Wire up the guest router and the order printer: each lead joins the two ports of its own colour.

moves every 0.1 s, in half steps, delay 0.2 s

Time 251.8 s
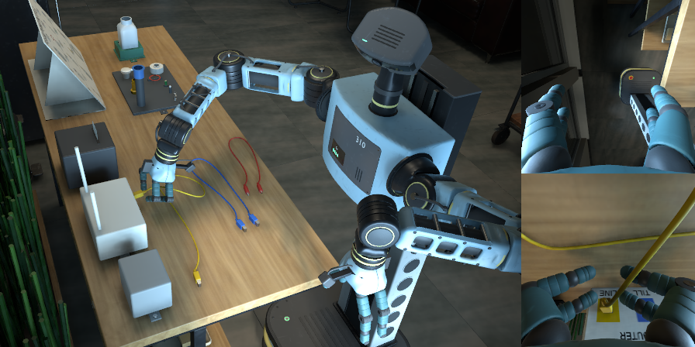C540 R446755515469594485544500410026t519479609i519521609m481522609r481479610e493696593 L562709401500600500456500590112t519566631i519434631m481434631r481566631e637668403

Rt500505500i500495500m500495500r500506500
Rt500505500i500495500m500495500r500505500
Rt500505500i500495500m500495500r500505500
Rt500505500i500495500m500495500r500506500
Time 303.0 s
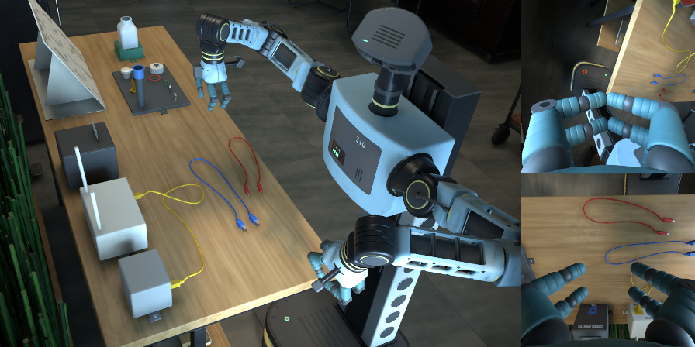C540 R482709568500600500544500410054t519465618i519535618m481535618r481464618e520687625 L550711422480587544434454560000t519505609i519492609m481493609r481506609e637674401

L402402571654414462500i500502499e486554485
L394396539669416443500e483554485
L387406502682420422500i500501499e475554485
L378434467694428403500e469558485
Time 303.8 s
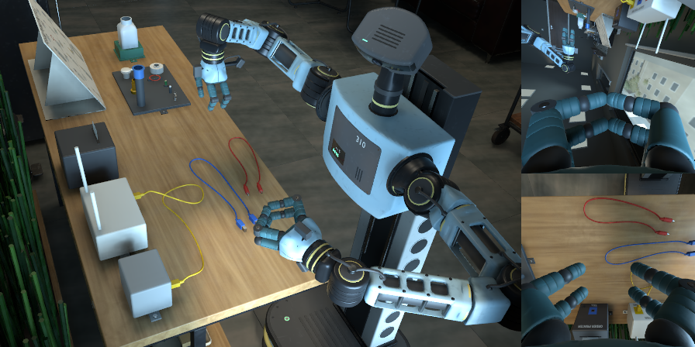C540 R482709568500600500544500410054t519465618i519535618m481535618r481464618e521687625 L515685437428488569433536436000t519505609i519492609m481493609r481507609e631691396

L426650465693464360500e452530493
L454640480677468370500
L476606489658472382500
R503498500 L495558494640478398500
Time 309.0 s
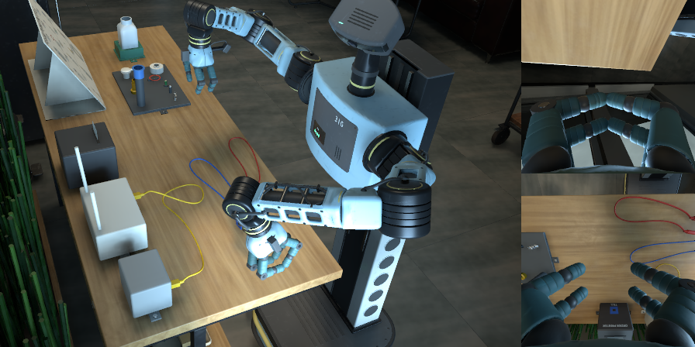C540 R470709591500600500544500410054t519465618i519535618m481535618r481464618e510687646 L529732445542591503573464558000t519505609i519492609m481493609r481506609e579663421

B501437500
B501438500
B501440500
B501444501
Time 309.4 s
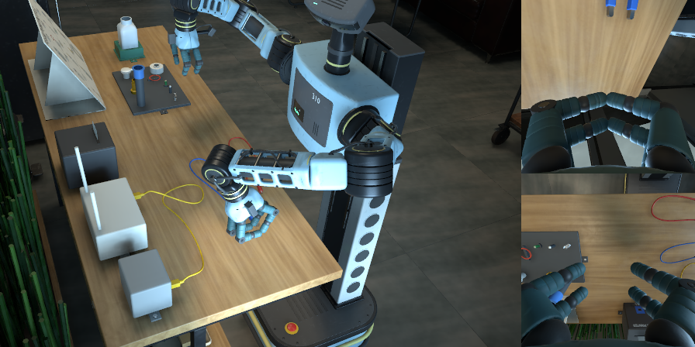C540 R458709616500600500544500410054t519465618i519535618m481535618r481464618e497687670 L516732470542591503573464558000t519505609i519492609m481493609r481506609e567663446

B501450501
L503500497r500499499 B501457500
B500465500
B500474500
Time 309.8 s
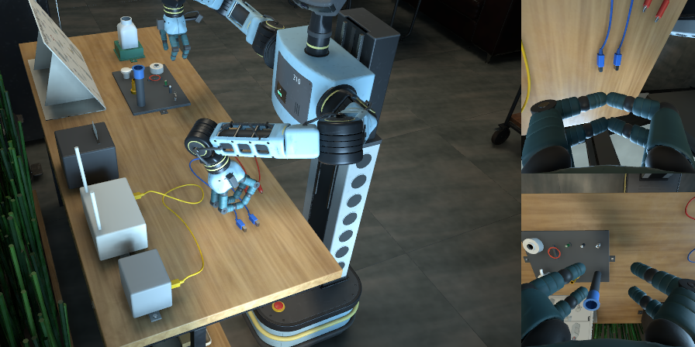C540 R447709637500600500544500410054t519465618i519535618m481535618r481464618e486687692 L506732492542590503573464559000t519505609i519492609m481493609r481506609e555663468

B500484500
B500493500
hold
hold
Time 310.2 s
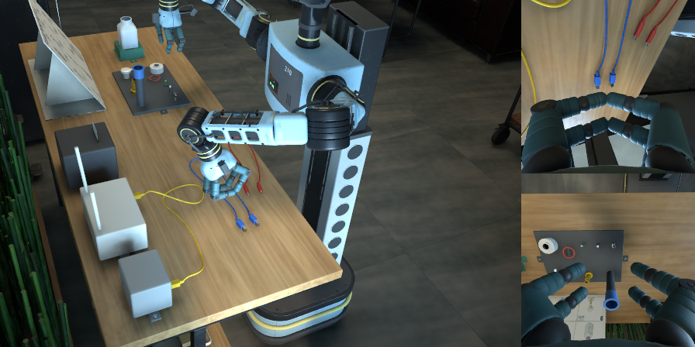C540 R442709647500600500544500410054t519465618i519535618m481535618r481464618e480687703 L501732501542591503573464559000t519505609i519492609m481493609r481507609e550664478

hold
Lr500498499
hold
hold
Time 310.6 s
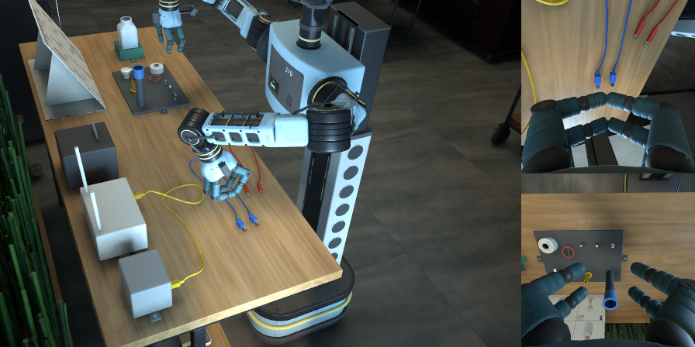C540 R443709646500600500544500410054t519465618i519535618m481535618r481464618e481687703 L501732500542591503573464558000t519505609i519492609m481493609r481507609e550663479

hold
Lm500508502r500492502
Lr500498504
Li500503498m500508502r500510507
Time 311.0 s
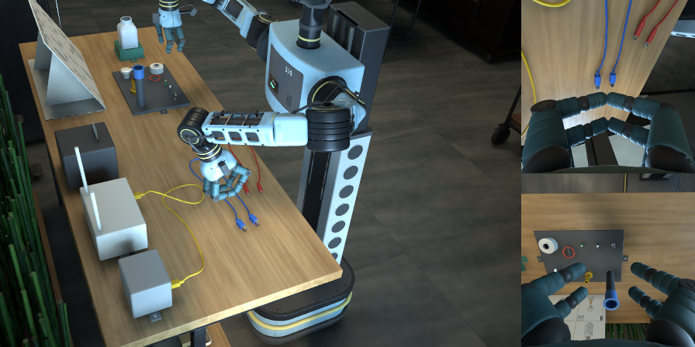C540 R442709646500600500544500410054t519465618i519535618m481535618r481464618e481687703 L501732501542591503573464558000t519505609i519492609m481494609r481507609e550663479

Lm500508502r500513508
Lt500498500m500508502r500512507
Lm500508501r500508505
Lm500508501r500507505
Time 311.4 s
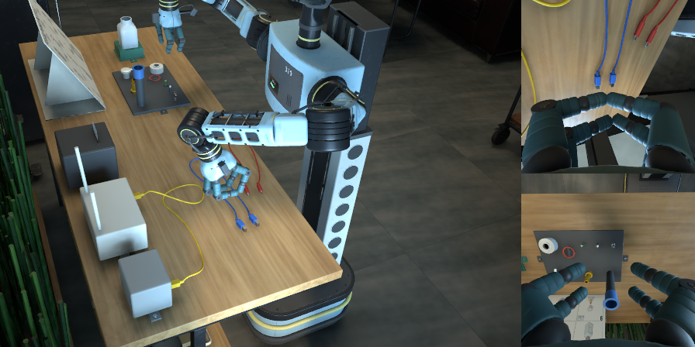C540 R442709646500600500544500410054t519465618i519535618m481535618r481464618e480687703 L501732501542591503573464558000t519505609i519492609m481500614r481515618e550663479

Lt500498499m500505502r500506505
Lm500502504r500506505
Lm500499505r500506504
Lr500507504
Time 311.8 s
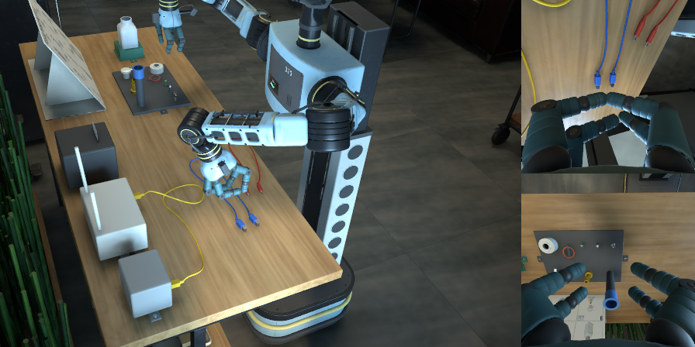C540 R442709646500600500544500410054t519465618i519535618m481535618r481464618e480687703 L501732501542591503573464558000t519504609i519492609m481507616r481524624e550663479

Lm500499502r500507504
Lr500507503
Lr500508503
L501510499
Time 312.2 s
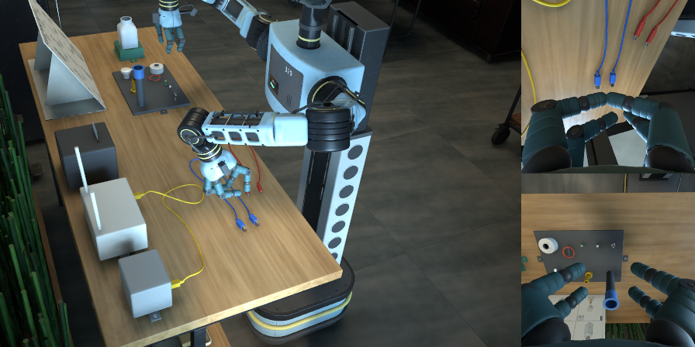C540 R442709646500600500544500410054t519465618i519535618m481535618r481464618e480687703 L501732501542591503573464558000t519504609i519492609m481506620r481531629e550663479

L500528500
L499552499e486534491
L497574497e482548487
L497586497r500501500e481560485
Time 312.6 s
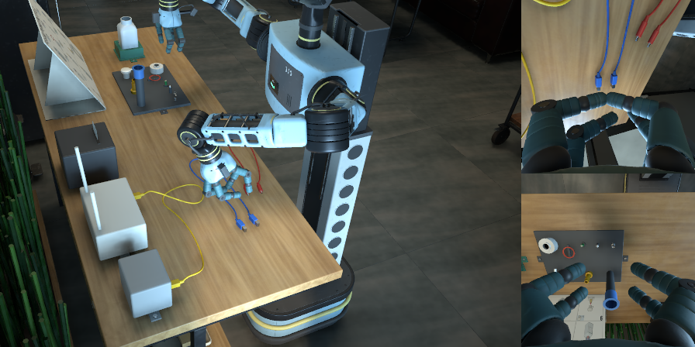C540 R442709646500600500544500410054t519465618i519535618m481535618r481464618e480687703 L501735501542590503573464558000t519504609i519492609m481506620r481537631e549664479

L499592499500498500500e479556489
L499586499
L500576500
L500560500e489534497
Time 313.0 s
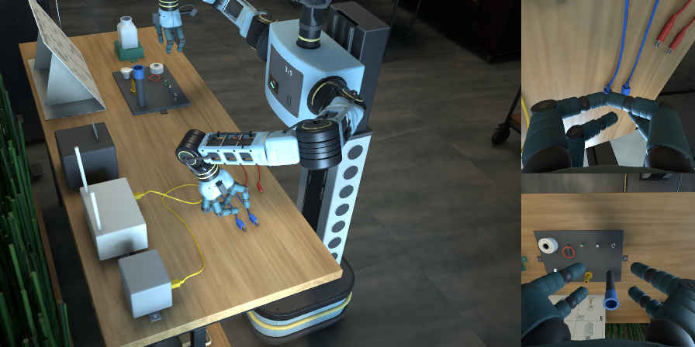C540 R442709646500600500544500410054t519465618i519535618m481535618r481464618e481687703 L500749500543590504572463559000t519504609i519492609m481506620r481538631e546672477

L501544501e493534496
L503526500e499526496
L501514499
hold
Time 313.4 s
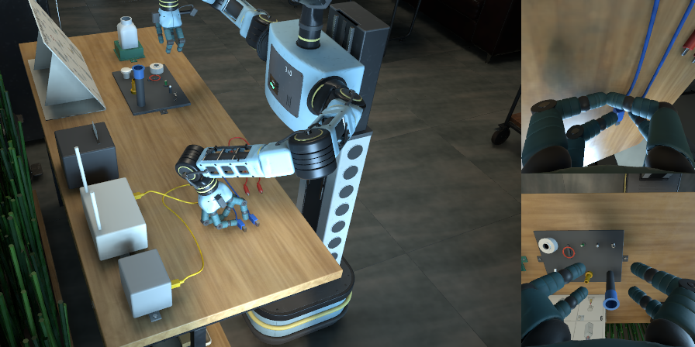C540 R442709646500600500544500410054t519465618i519535618m481535618r481464618e481687703 L500758500543590504572463559000t519504609i519492609m481506620r481538631e544679476

Li500503499
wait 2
Lr500484500
hold
Lr500481498
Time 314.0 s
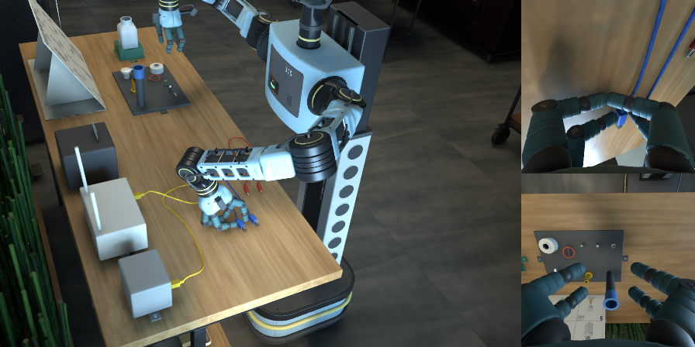C540 R442709646500600500544500410054t519465618i519535618m481535618r481464618e480687703 L500759500542590504572464559000t519504609i519493608m481506620r481538631e544680476

Lr500480495
Lm500501499r500480494
L503502500m500503498r500480494
Lm500505498r500480494
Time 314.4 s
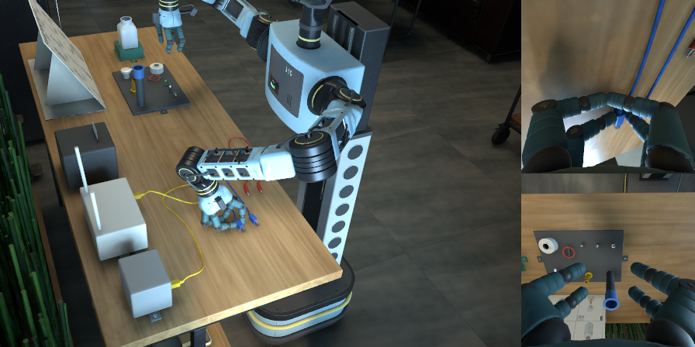C540 R442709646500600500544500410054t519465618i519535618m481535618r481464618e480687703 L500759500542590504572464559000t519504609i519493608m481505621r481527631e544680476

Lm500507497r500480494
Lm500509496
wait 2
L501476501
L498450504500502503500
L488428517504510513500
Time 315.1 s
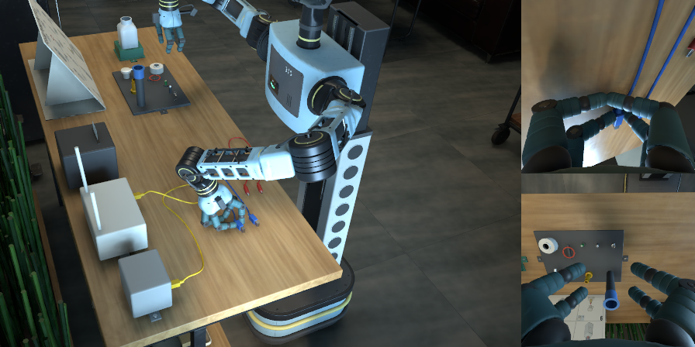C540 R442709646500600500544500410054t519465618i519535618m481535618r481464618e480687703 L500759500543590504572464559000t519504609i519492608m481504621r481526631e544680476

L478420532506518521500
L468430544509524530500
L460446551509528536500
L457458551510530537500
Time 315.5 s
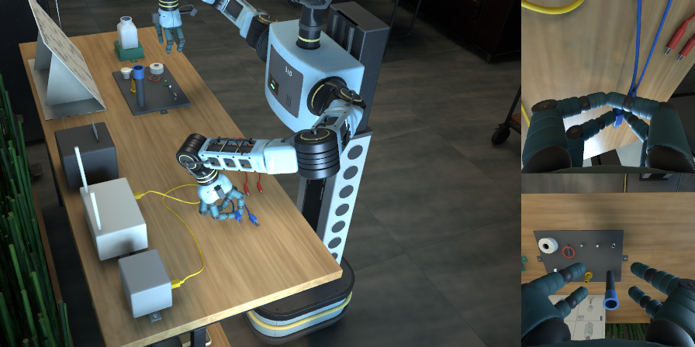C540 R442709646500600500544500410054t519465618i519535618m481535618r481464618e480687703 L498750502538593503576467555000t519504609i519492609m481504622r481526631e546677476

L456466552512530539500e507484502
L456468552512530539500
L456472552512530539500
L456476552512530539500
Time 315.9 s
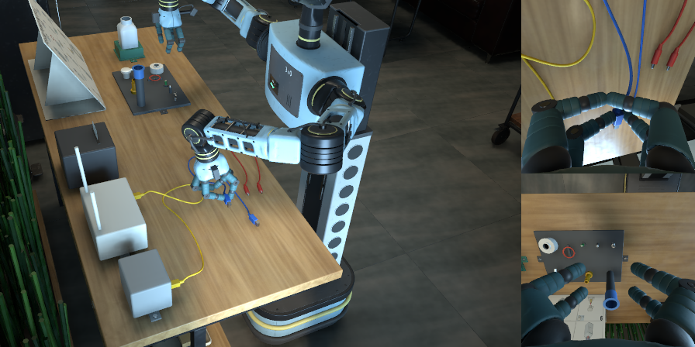C540 R442709646500600500544500410054t519465618i519535618m481535618r481464618e480687703 L490742511519598504590482540000t519504609i519492609m481504622r481526631e548674476

L456482552512530539500
L456486552512530539500
L456488552510530540500
L456490552511530541500
